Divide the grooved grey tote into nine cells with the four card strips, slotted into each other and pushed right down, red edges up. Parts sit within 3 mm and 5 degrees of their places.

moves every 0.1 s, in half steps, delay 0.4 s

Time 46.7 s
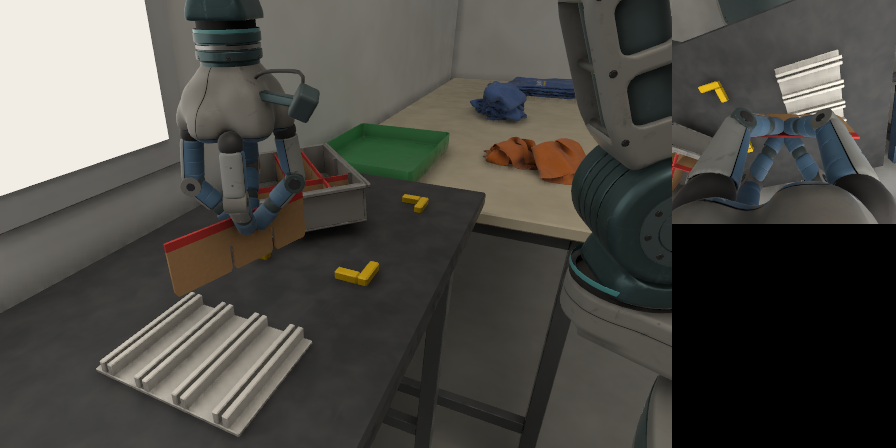C527 R477557347500600501401500485004t500488653i511500653m500511653r489500653e548484340

R499532497i473503479m502473480r525503482
R499518502499500502500i473503479m502473480r525503482
R502510501i473503479m502473480r525503482
Ri473503479m502473480r525503482
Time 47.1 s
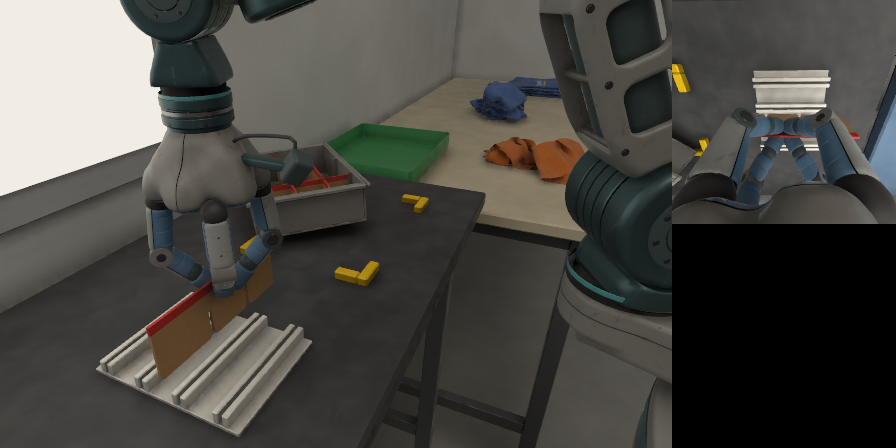C527 R474568339500600501406501467004t500488653i511500653m500511653r489500653e543486337

R500502500i473503479m502473480r525503482
Ri473503479m502473480r525503482
Ri473503479m502473480r525503482
Ri473503479m502473480r525503482
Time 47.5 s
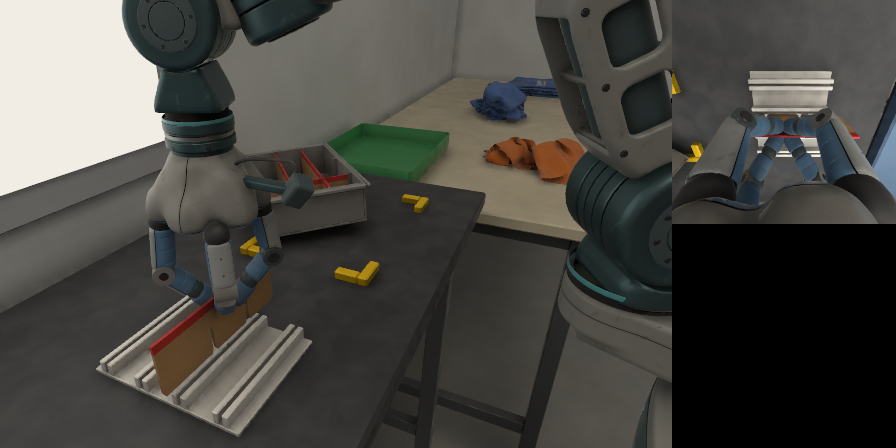C527 R474571339500600500406500467004t500488653i511500653m500511653r489500653e543486338

Ri473503479m502473480r525503482
Ri472503479m502473480r525503482
R500504500499498502500i472503479m502473480r525503482
R502508501501494503500i472503479m502473480r525503482
R502510501i472503479m502473480r525503482
R500512500t500510495i472503479m502473480r525503482
R500514500i472503479m502473480r525503482
R500516500i472503479m502473480r525503482
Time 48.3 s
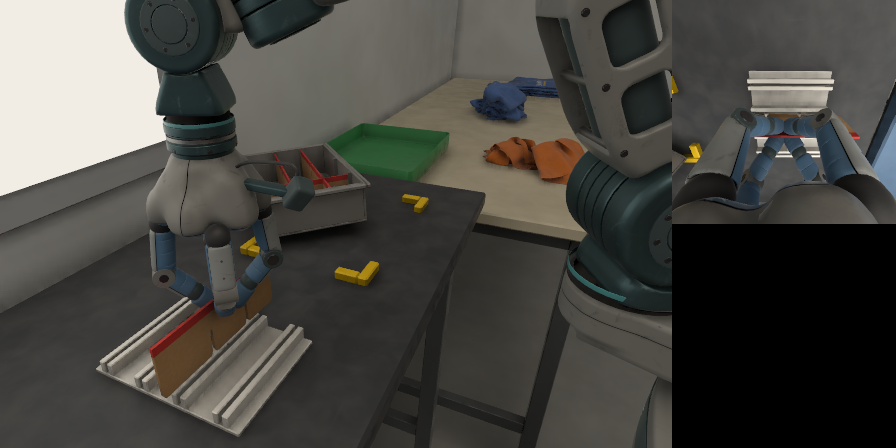C527 R474572340499600500406499465004t500488653i511500653m500511653r489500653e544486338

R500516500i472503479m502473480r525503482
R500516500i472503479m502473480r525503482
R500512500i472503479m502473480r525503482
R500506500t500508495i476503482m502477483r522503484
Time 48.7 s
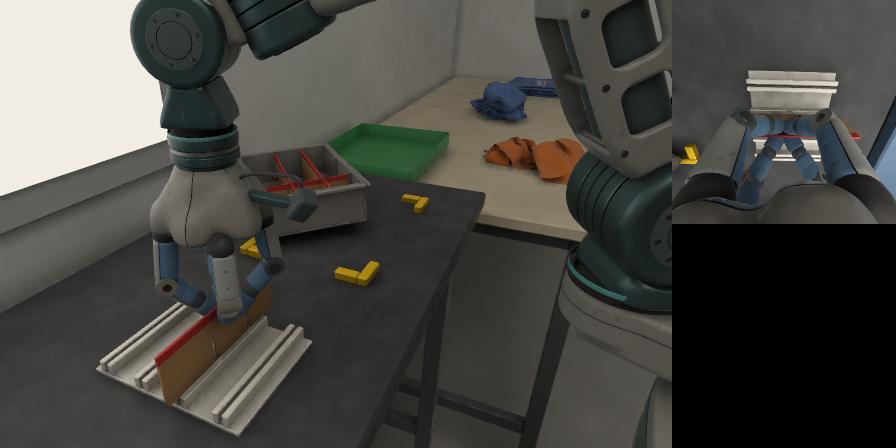C527 R474575340499600501407499464004t500488654i511500653m500511653r489500653e543486338

R500502500t500504498i481503487m502482488r516503489
Rt500501500i485503491m502486492r512504493
Rt500499501i487503492m502489493r509503495
Rt500498501i489503493m502490494r508503496
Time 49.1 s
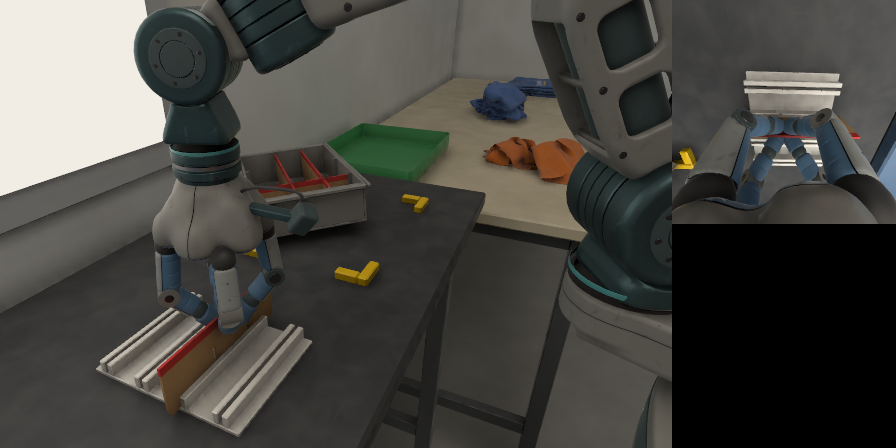C527 R474578340499600501407499464004t500488654i511500653m500511653r489500653e542487338

Ri490503494m502492495r506503497
Rt500498501i492503495m502493496r504503498
Rt500498501i493503496m502494497r503503498
Rt500499500i496502498m501497498r502502499
Rt500501500i499500500m500499500r501500500
Rt500500499i501500500m500501500r499500500
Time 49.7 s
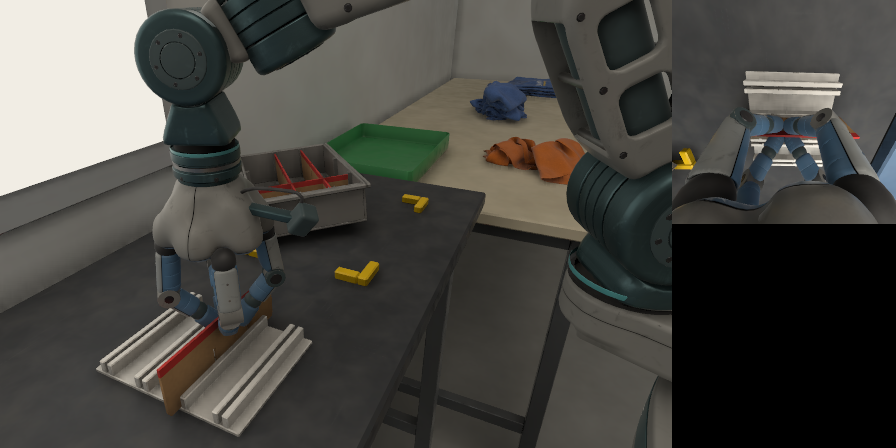C527 R474578340498600501407499464009t500484655i513500654m500512654r488500654e542487338

Rm500501500
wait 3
Rt500497501i502500500m500503500r497500500
Rt500496501i503500500
Rr496500500
Rt500499500r499500500
Rt500498501i504500502m500503502r496500502
Rt500497501i505500502m500505502r495500502
Ri506500503m500506503r494500503
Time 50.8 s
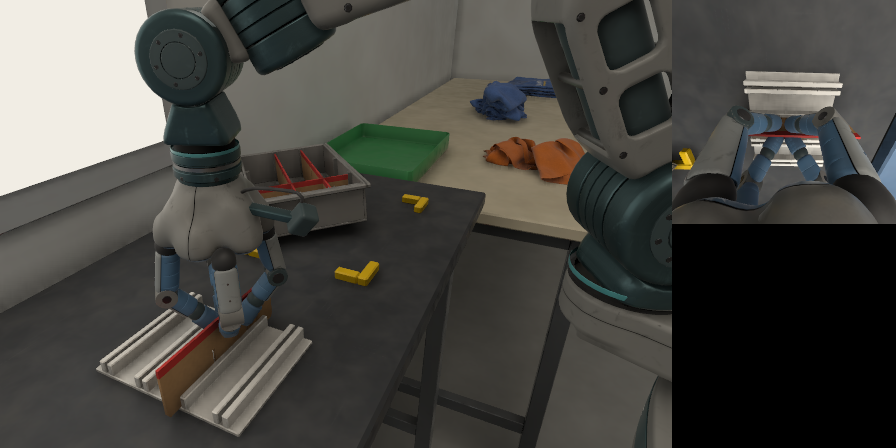C527 R474578340499600501407499464016t500481655i516500654m500516654r485500654e542487338

Rt500497501m500505502r495500502
hold
Ri502500501m500502501r498500501
R500492500t500495501i506500501m500506501r495500501
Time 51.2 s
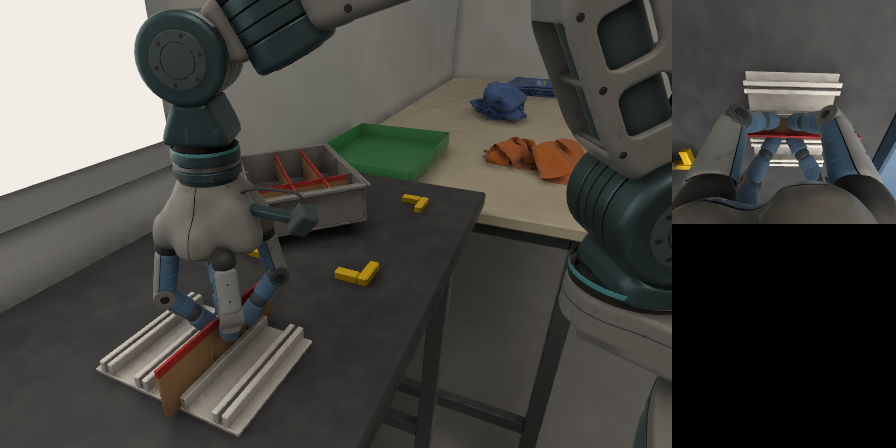C527 R474578340499600501407499464023t500478656i520500656m500520656r480500656e542487338

R500480500i505500500
R500476500e510504510
Rt500499500r498500500e510514519
Ri501500500e509522521
Re507524517
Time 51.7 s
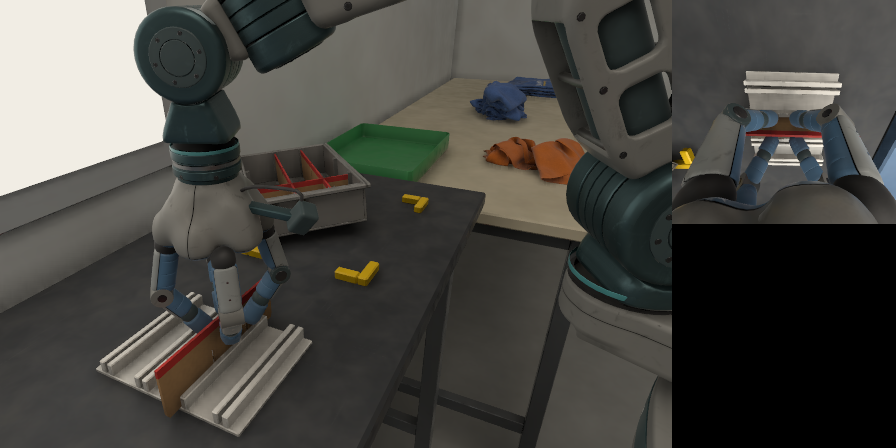C527 R474576340498600501407499464034t500473658i526500658m500526658r474500658e543486338

Re506526515
Re508528514
Re509532512
Re510538510
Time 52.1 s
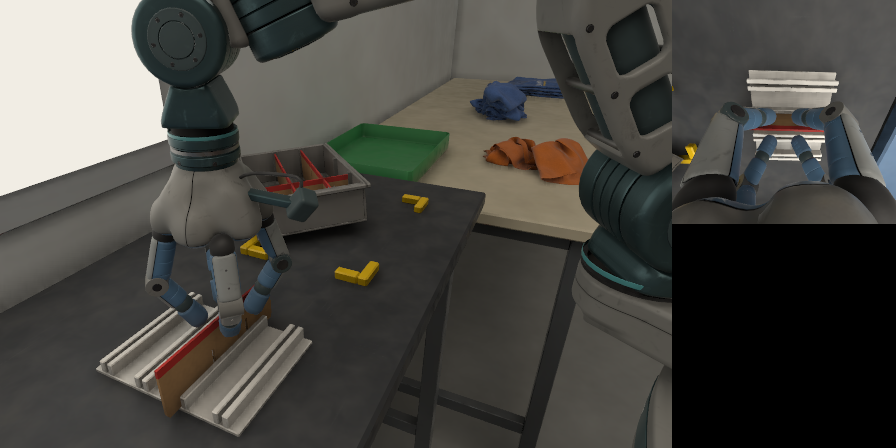C527 R474574340499600501407499464037t500472658i528500657m500528658r472500658e544490342

Re505542507
Re506542506
Re506546506
hold
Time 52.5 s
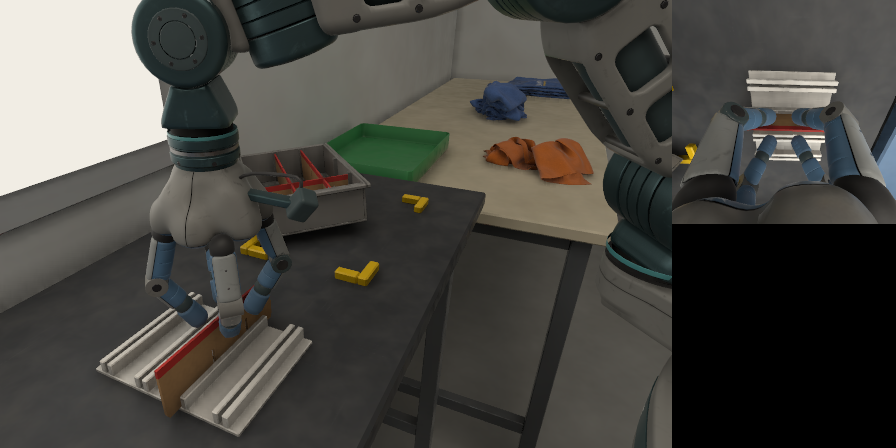C527 R474574340499600501407499464037t500472658i528500657m500528658r472500658e546497344

Re503550504
Re502554501
Re500564500
Re500582496
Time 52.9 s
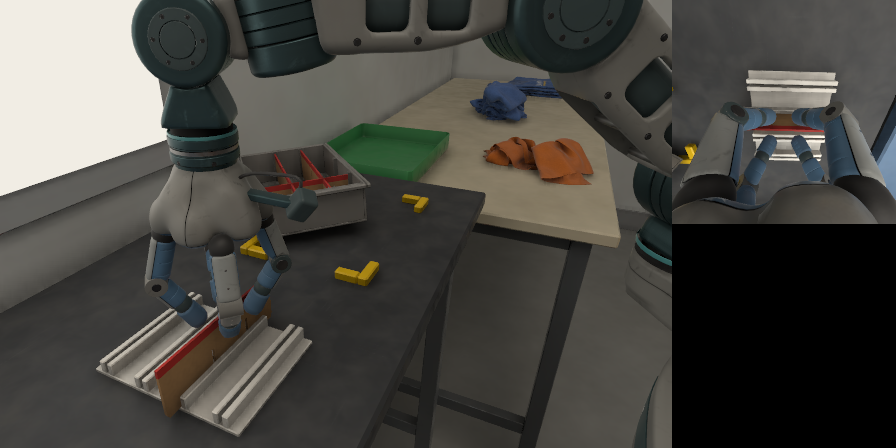C527 R474574340498600501407499464037t500472658i528500657m500528658r472500658e547505344

Re497598489
Re495600488
Re497600489
Re497600489
R500494500t500493500i507500500m500506500r493500500
R501476503
R503456511499498502500m500506500
R510440531499492502500
R519440556499486502500
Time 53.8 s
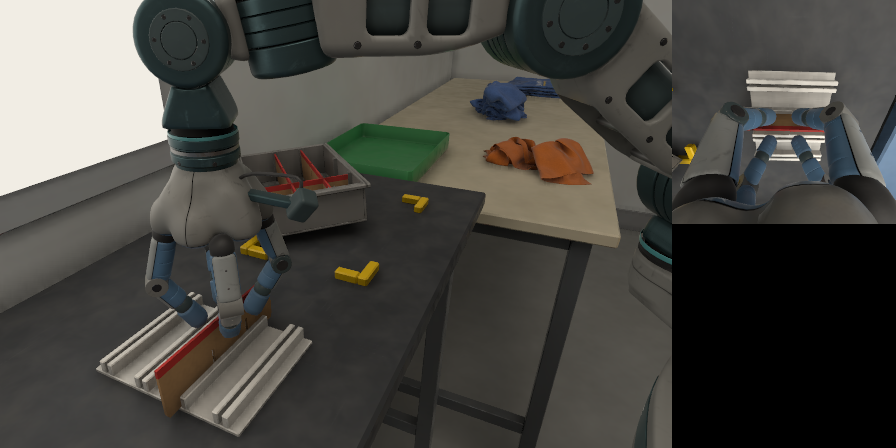C527 R474574340498600500407499464039t500471658i529500657m500529658r471500658e547505344

R526458582497482501500
R530480599497482501500
R534492605497482501500
R534494605499482502500
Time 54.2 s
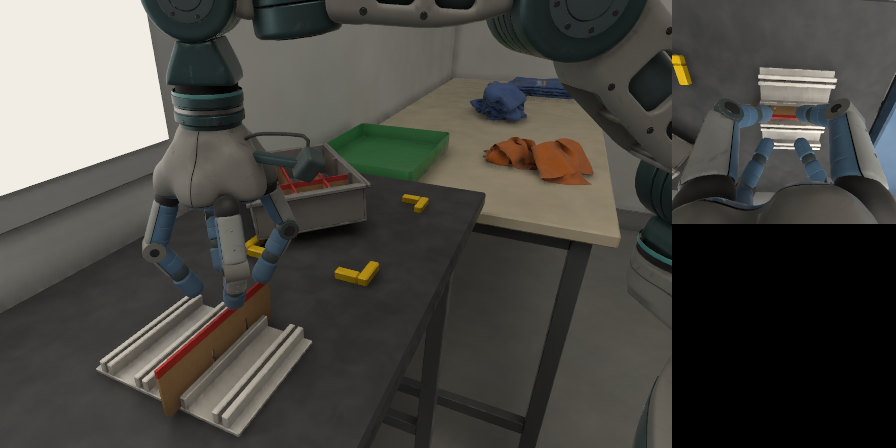C527 R476563346497600500409497459050t500465658i534500657m500535658r466500658e550501348

R534492605498480504500
R534494605498480504500e524486547
R534494605499482502500e518484542
R533494602499482502500e512486541
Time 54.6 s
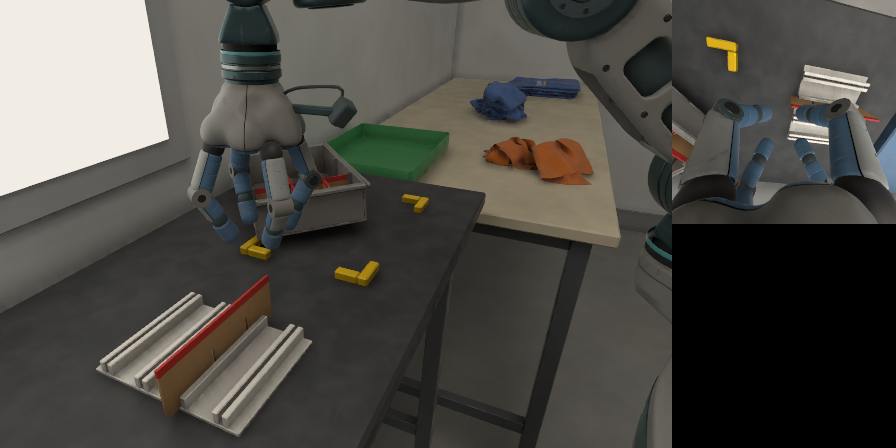C527 R482560367496600498415496447051t500465658i535500657m500535658r465500658e555499358

R532492604499482502500e505488541
R533492607499482502500e499490538
R534492605501482503500e493490533
R532494604500482504500e482494529
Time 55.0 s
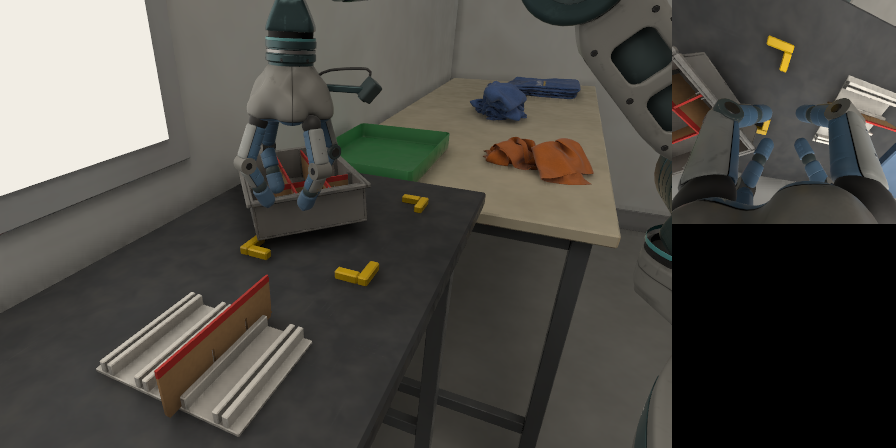C527 R489559388495600496423493436051t500465658i535500657m500535658r465500658e559496368

R533494607500482504500e465508526
R533498610501482503500e468672562
R536506613502482501500
R550518625498482499500e488666571
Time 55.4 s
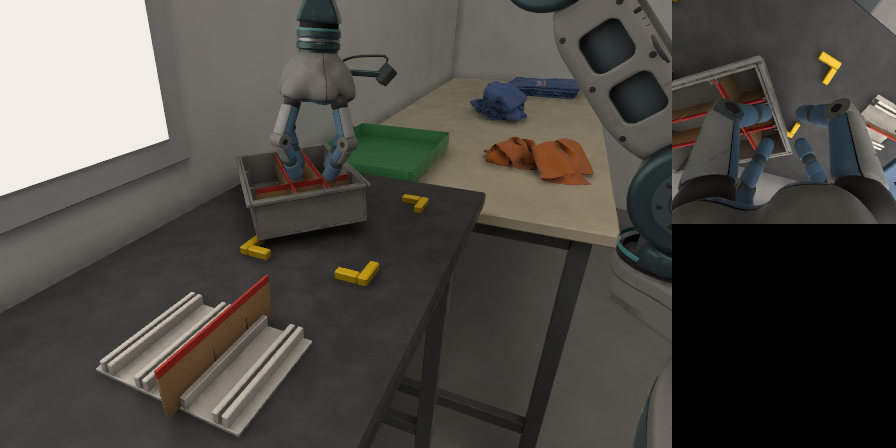C527 R496557410493600494433491426051t500465658i535500657m500535658r465500658e558494375

R544518604494484499500e482668570
R529522589493486501500e471674562
R531524590489484499500e468664555
R533522582487486499500e465652547
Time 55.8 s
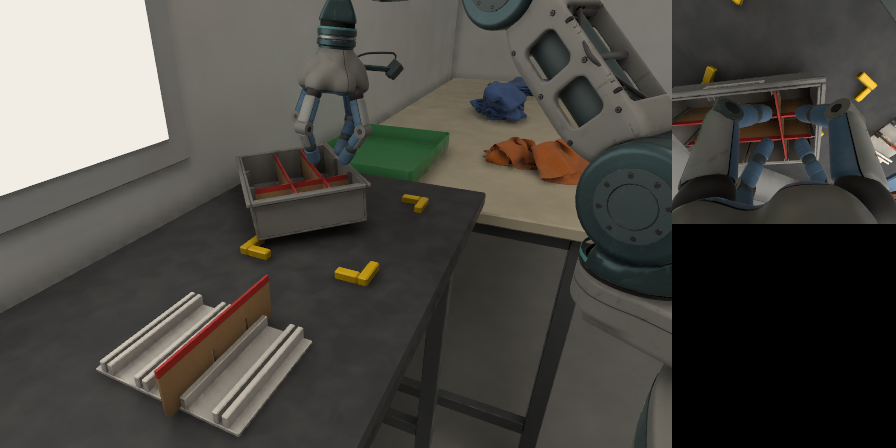C527 R501559430490599496443491418051t500465658i535500657m500535658r465500658e553499384

R524514565e459638537
Re459632532
Re459628530
Re459628530
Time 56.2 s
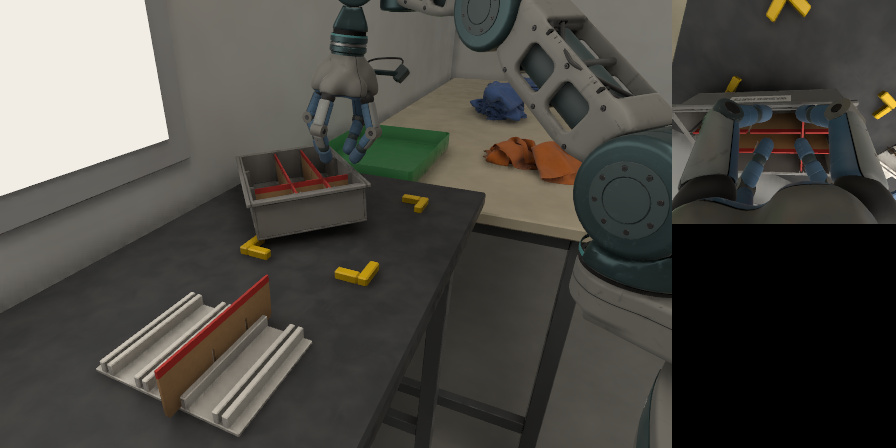C527 R503562437490599500446494416051t500465658i535500657m500535658r465500658e553505389

Re459628530
Re459628530
Re459628530
Re459628530
Re459628530
R500500500500500500500
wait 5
R500492500e500492500
R500478500e500478500
R500464500e500464500
R500458500e500460500
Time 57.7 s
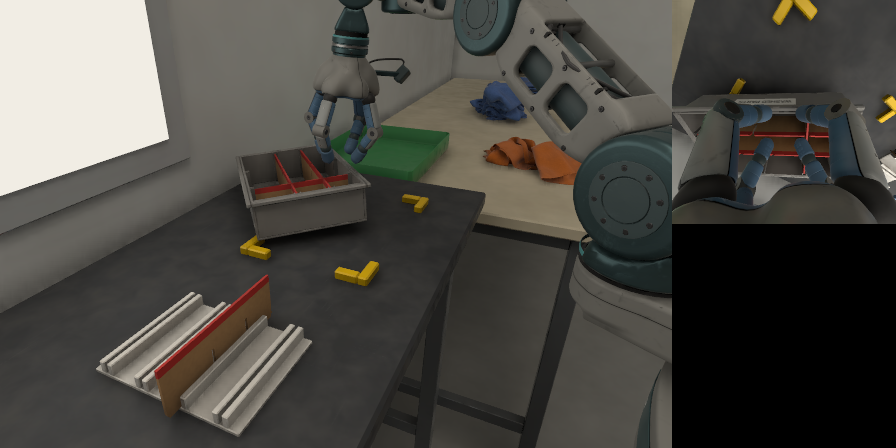C527 R504562438490599500447495416051t500465658i535500657m500535658r465500658e553506390

R500466500e499466502
R500480500e499482502
hold
R500500500
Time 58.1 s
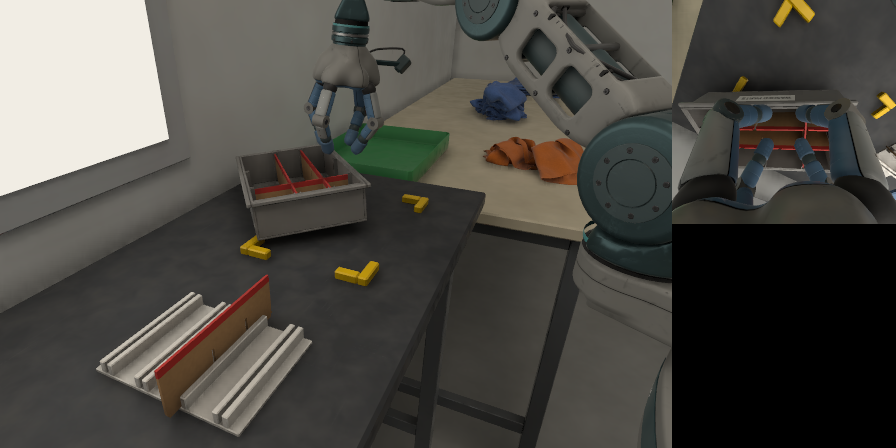C527 R504555438490599500447495416051t500465658i535500657m500535658r465500658e553499390

hold
hold
hold
R499500502
R496502503
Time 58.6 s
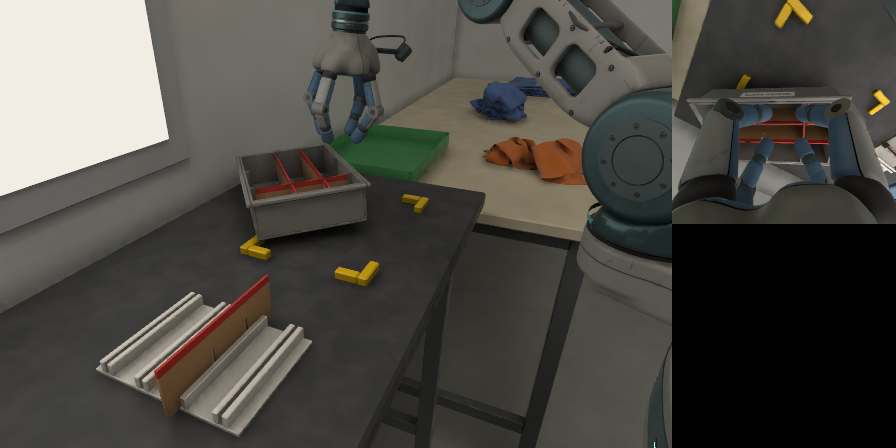C527 R504553438490599500447495416051t500465658i535500657m500535658r465500658e553497390

R493506505
R489510508498498499500
R489514512e494492490
R492516514499498497500e491492488
R496518516500496496500e491496488
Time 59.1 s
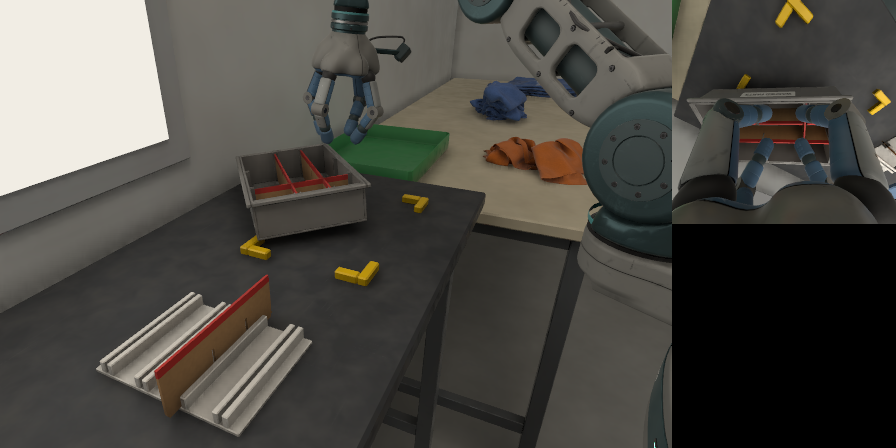C527 R503554438490599500447495416051t500465658i535500657m500535658r465500658e553497390

R500520516502496492500e490494490
R509520516502498492500e491496491
R514516512502498492500e491496488
R516512509504496493500e492494489
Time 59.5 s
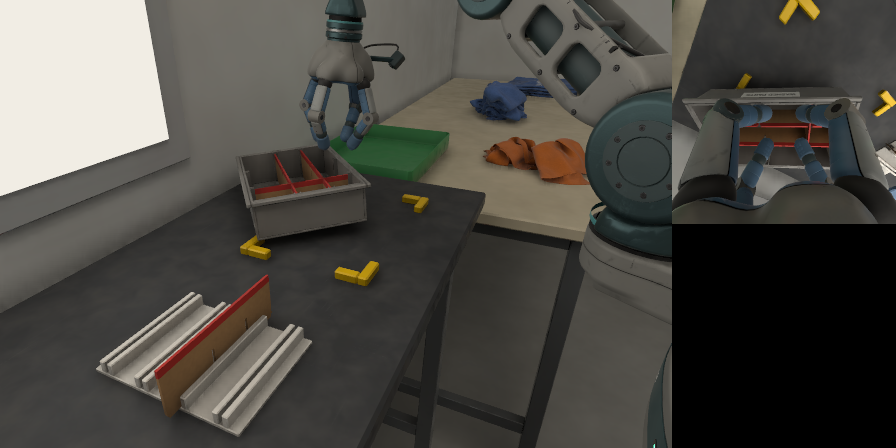C527 R502558440492600498448494415051t500465658i535500657m500535658r465500658e551496388

R514510503504496493500
R512506502503498495500
hold
hold
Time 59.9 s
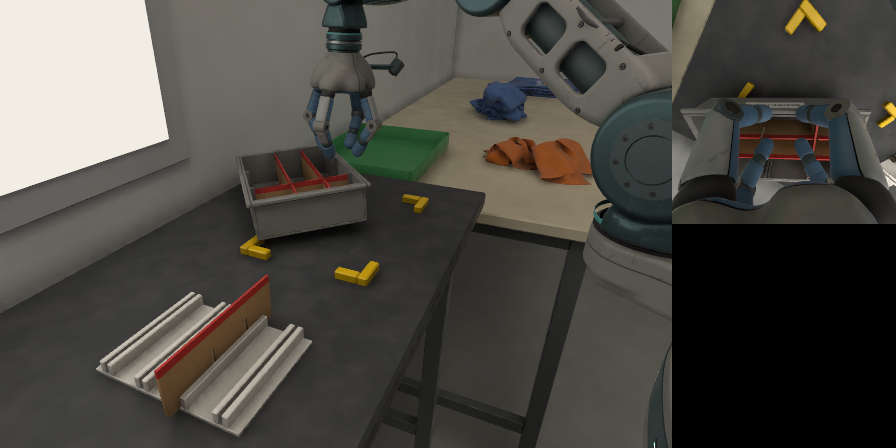C527 R504562443497600499450498413051t500465658i535500657m500535658r465500658e550495387

R500502500
R501508498
R499516497
R498526499
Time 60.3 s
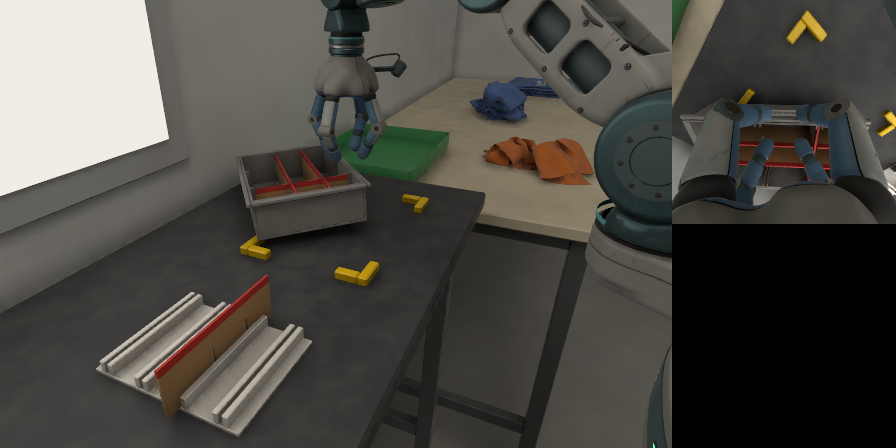C527 R506563443499600500451500413051t500465658i535500657m500535658r465500658e550494386

R498532499499500497500
R500538500
R498538499t500501500m500499500r501500500
R501536498t500505498i493500498m500492497r508500497
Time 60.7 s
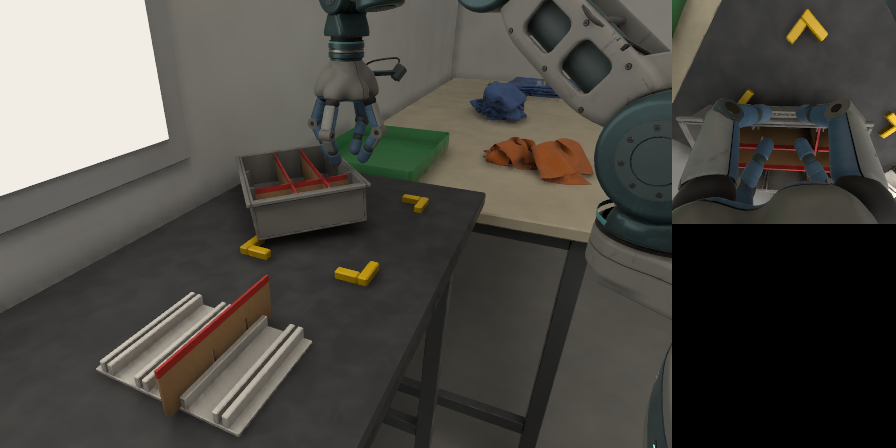C527 R506566443500600500451500413051t500465658i535500657m500535658r465500658e550494385

R501530498t500505500i496500500m500495500r505500500
R500520500t500501500i499500500m500498500r501500500
R498514499t500507497i490500496m500489496r511500496
Rt500501500i499500500m500499500r500500501
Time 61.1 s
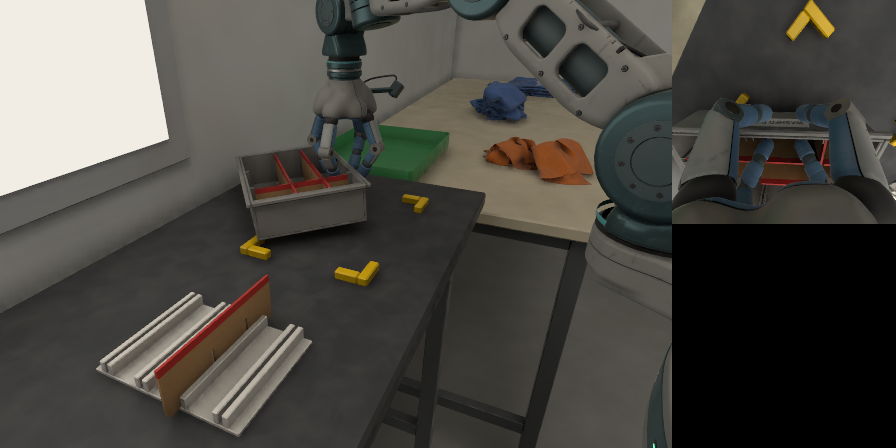C527 R506574443501600500451500413048t500466657i534500657m500534657r467500657e549496386

Rt500507498i490500497m500490497r510500497
Rt500511496i484500493m500484493r516500493
Rt500502501i500500502m500499502r502500501
Rt500499502i502500503m500502503r498500503
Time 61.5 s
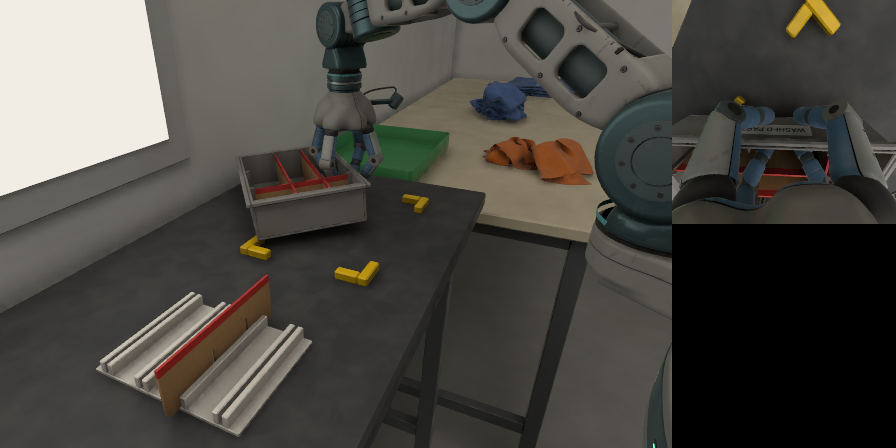C527 R506577443501600500451500413034t500473655i526500655m500525655r475500655e548497387

Rt500497504i506500505m500505505r495500505
Rt500502501i500500502m500500502r499500502
Rt500504501i497500501m500497501r503500501
Rt500505500m500496500r504500500
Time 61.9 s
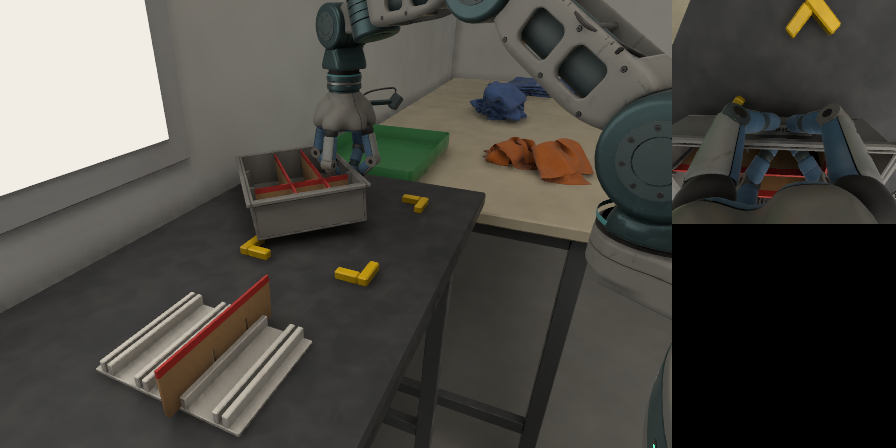C527 R506577443501600500451500413024t500477656i521500655m500520655r480500655e548497387

Rt500505500i496500500m500495500r504500500
Rt500505500i495500500m500495500r505500500
Rt500505500m500495500r504500500
Rt500505500i496500500m500495500r504500500
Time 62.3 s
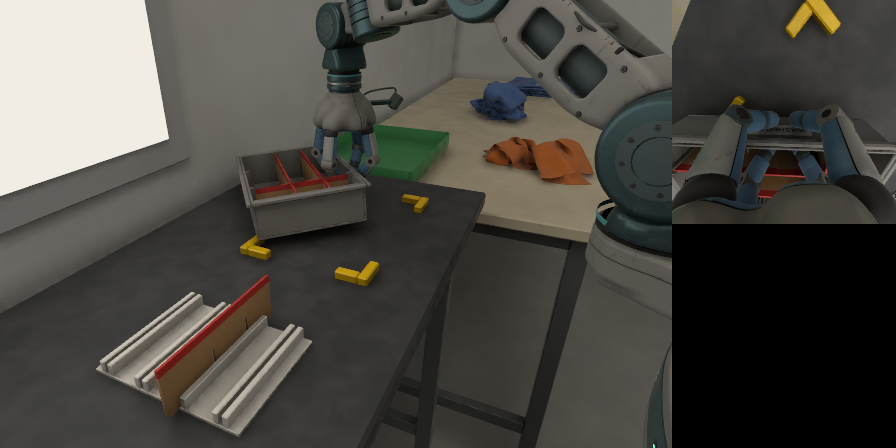C527 R506577443501600500451500413021t500479658i521500657m500520657r480500657e548497387

Rt500505500i495500500m500495500r505500500
Rt500501500m500500499r505500500
Rt500500499i495500500m500501499r500500499
Rt500508496i492500495m500489494r509500495
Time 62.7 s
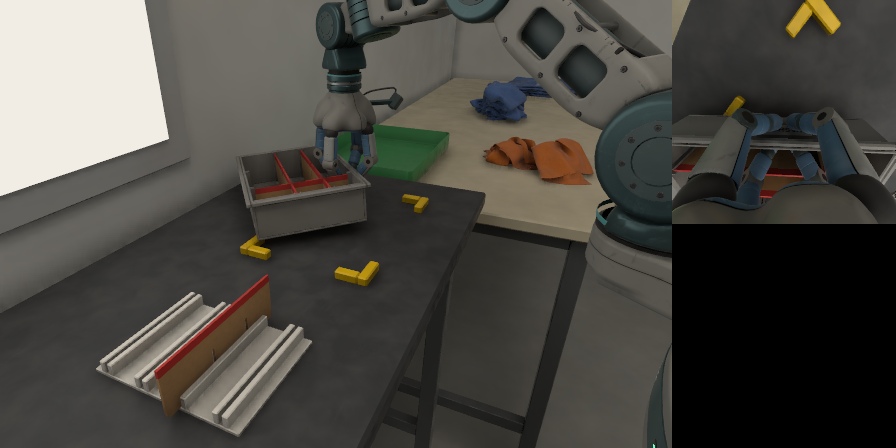C527 R506577443501600500451500413011t500485658i517500657m500515658r485500657e548497387

Rt500517491i479500487m500475486r523500486
Rt500524486i468500477m500464476r534500476
Rt500523485i468500476m500465475r535500475
hold
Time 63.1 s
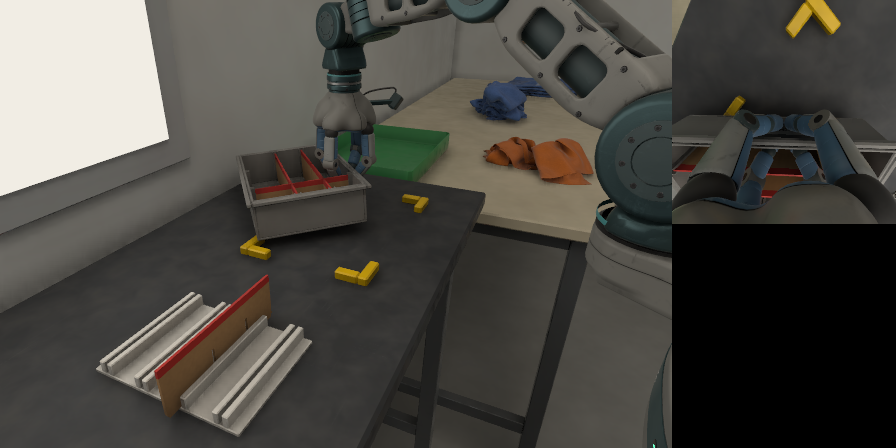C527 R506577443501600500451500413010t500486657i514500658m500515657r485500658e548497387

Rr533500475
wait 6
R504498497502502501500
R508498493501506503500
R513498489502508505500
R514498487502510505500
R516498484502512505500
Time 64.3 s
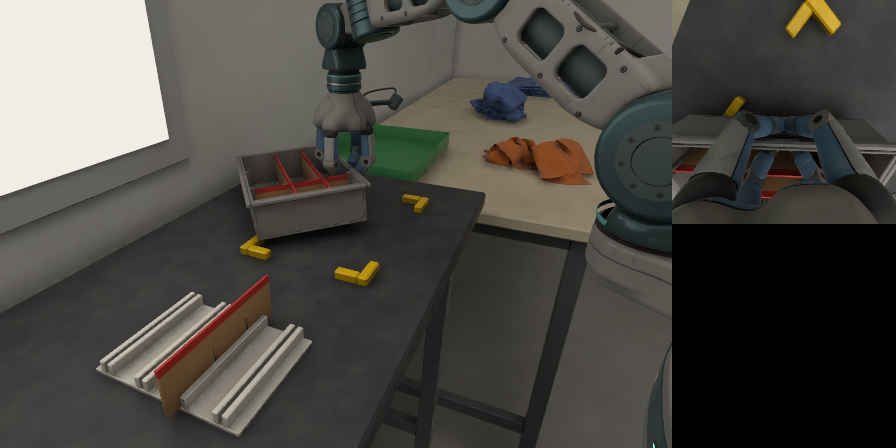C527 R506577442501600500450500413004t500489656i512500656m500512657r488500657e548496386

R516498479503512506500
R519500478502514508500
R518498476502514508500
R518498476503516506500
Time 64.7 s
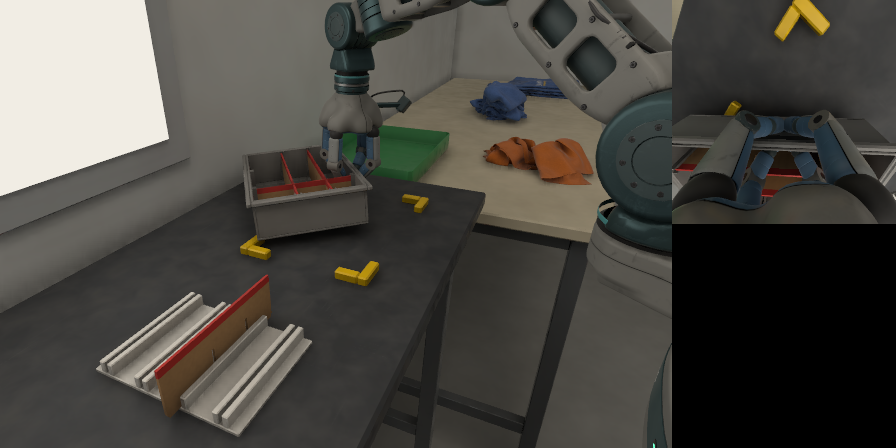C527 R508577440497600501444500417004t500489656i512500656m500512657r488500657e552491384

R516498475503516504500
R515498476501514503500
R512498477499514502500
R511498481499512502500
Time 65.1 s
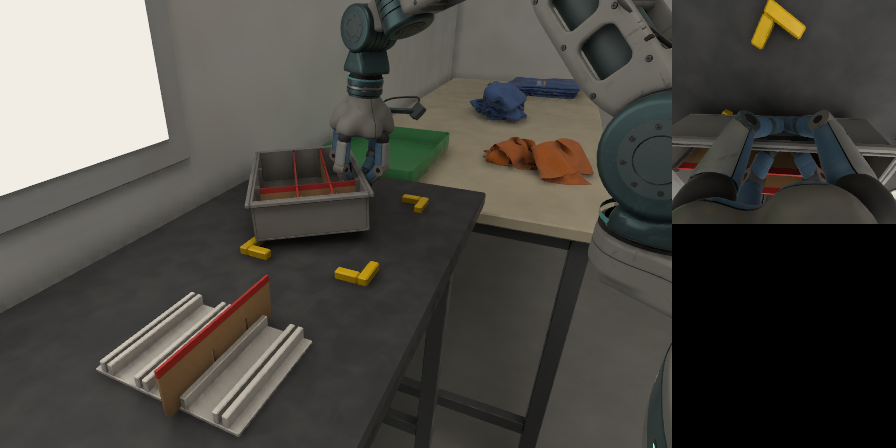C527 R512577435492600504436498423004t500489656i511500656m500512657r488500657e557484379

R509498484499508502500
R506498489502506501500
R503498495502504501500
R500498496m499466475r534500474
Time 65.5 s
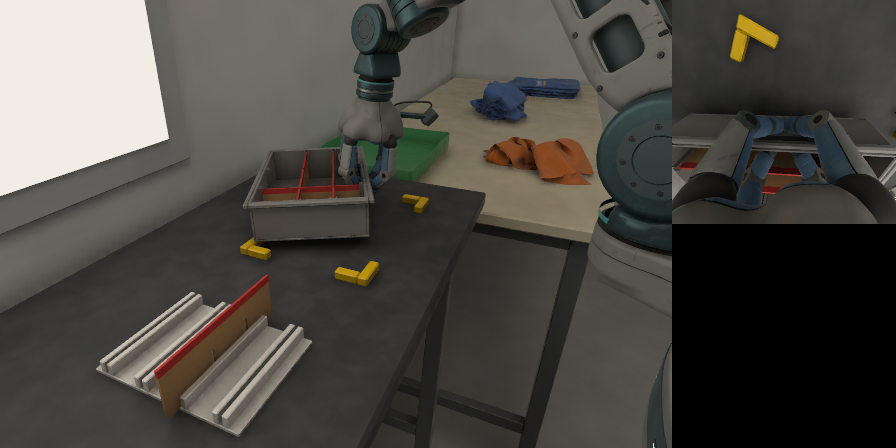C527 R515577431491600505428497430004t500489656i511500656m500512657r488500657e559481376

Rm499466475
Rt500521486m499466475
Rm499466475
Rm499466475
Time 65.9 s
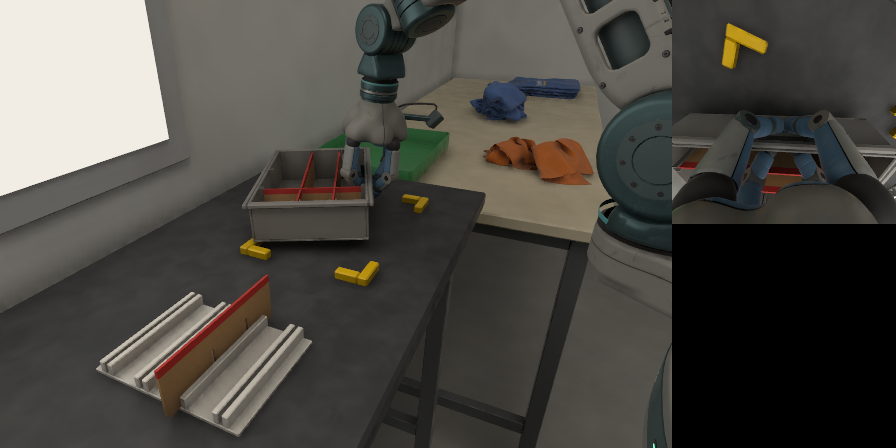C527 R515577429491599506426497432004t500489656i511500656m500512657r488500657e560480374

R502498496499502502500m499466476
R505498491501506503500m498466476
R509498484501510503500i469501477m498466476r534501474
R511498476501514503500i469501477m498466475r534501474
R514498471503516504500i469501477m498466475r534501474
R514498467503520504500i469501477m498466475r534501474
R514496462503520504500t499521487i469501477m498466475r534501474
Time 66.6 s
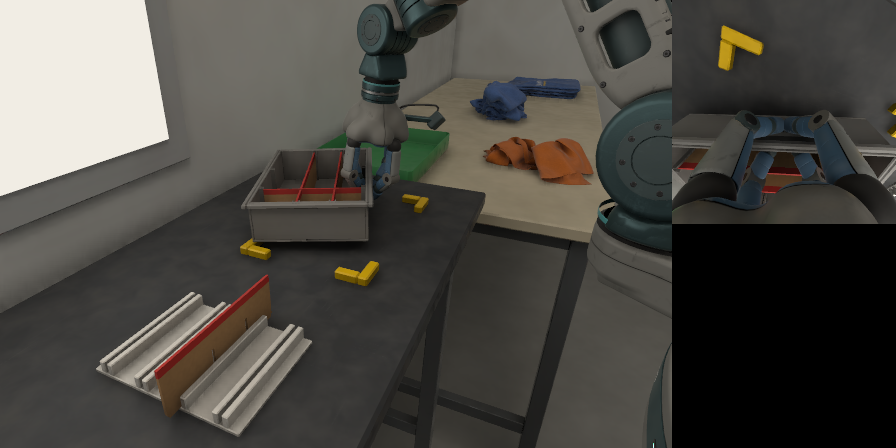C527 R516577427491599506424497435004t500489656i511500656m500512657r488500657e561478373

R510498460503520504500t499521487i469501477m498466475
R510498460502520505500t499521487i469501477m498466475
R509498462502522505500t499521487i469501477m498466475
R509496464503520504500t499521487i469501477m498466475r534501473
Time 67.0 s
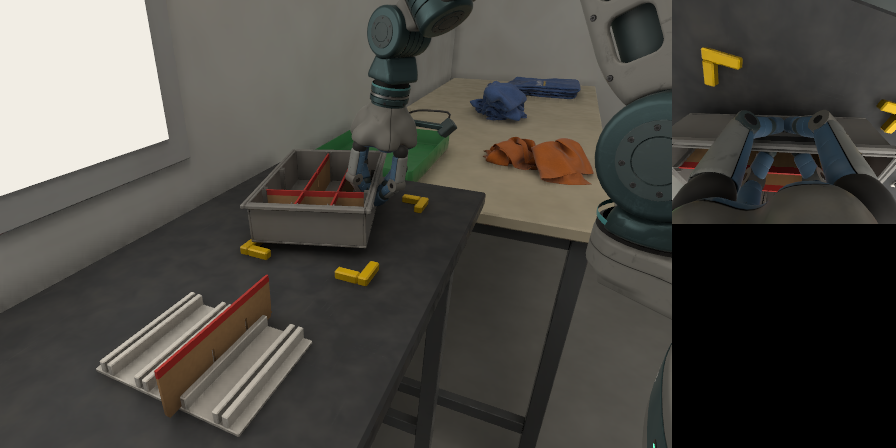C527 R519577421489599508416495446004t500489656i511500656m500512657r488500657e564475367

R506498464501516503500t499521487i469501477m498466475r534501474
R505498471501514503500t499521487i469501477m498466475r534501473
R504498480502512501500t499521487i469501477m498466475r534501473
R501496485502508501500t499521487i469501477m498466475r534501473
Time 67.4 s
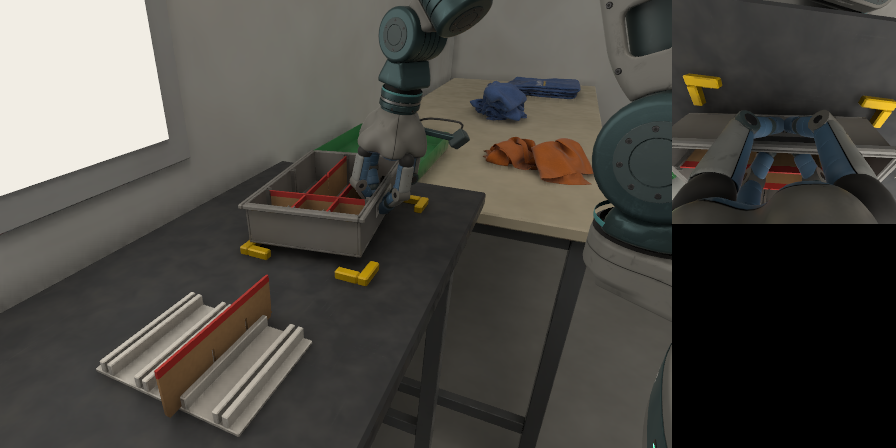C527 R521577413488599512409493459004t500489656i511500656m500512657r488500657e566471360

R500498491t499521487i469501477m498466475r534501473
Rt499521487i469501477m498466475r534501473
Rt499521487i469501477m498466475r535501473
Rt499521487i469501477m498466475r535501473
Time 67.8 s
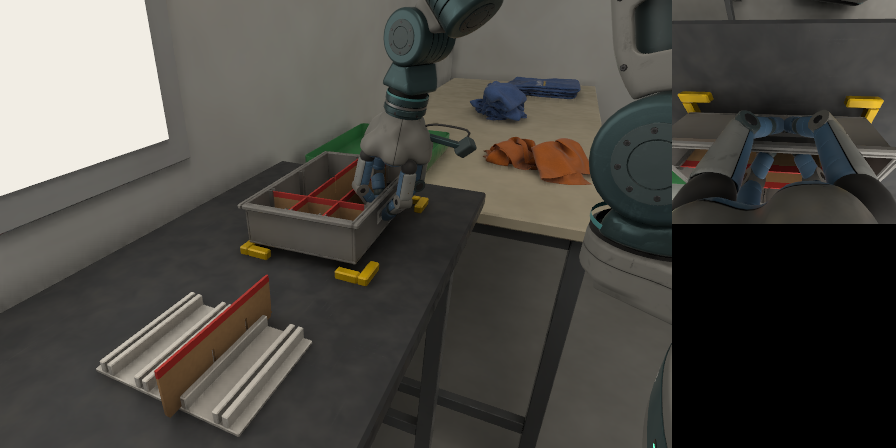C527 R522577408488598513406493467004t500489656i511500656m500512657r488500657e567470356

Rt499521487i469501477m498466475r535501473
Rt499521487i469501477m498466475r534501473
Rt499521487i469501477m497466475r535501473
R503500499t499521487i469501477m497466475r535501473
R503504499502498501500t499521487i469501477m497466475r535501473
R505506498t499521487i469501477m497466474r535501473
R506508497t499521487i470501477m497466474r535501472
R506510497t499521487i470501477m497466474r535501472
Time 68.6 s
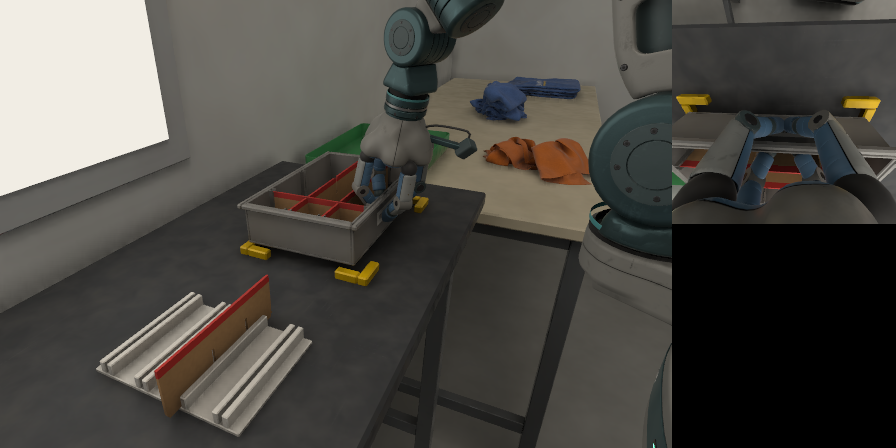C527 R522577408488598513406493467004t500489656i511500656m500512657r488500657e567470355

R506512497t499520487i470501477m497466474r535501472
R506510497t499520487i470501477m497466474r535501472
R506508497t499520488i470501478m497466475r535501473
R505506496t499520488i470501478m497466475r535501473
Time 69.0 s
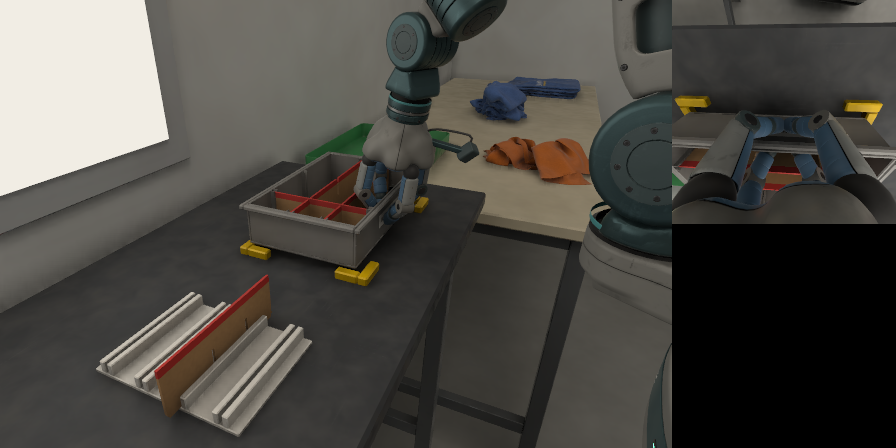C527 R523579407487598513406493466004t500489656i511500656m500512657r488500657e567470356

R504502497t499520487i470501477m497466474r535501472
R503500499499500497500t499521487i470501477m497466475r535501472
R501498498497500496500t499521487i470501477m497466475r535501472
R498498499497500494500t499520487i470501477m497466474r535501472
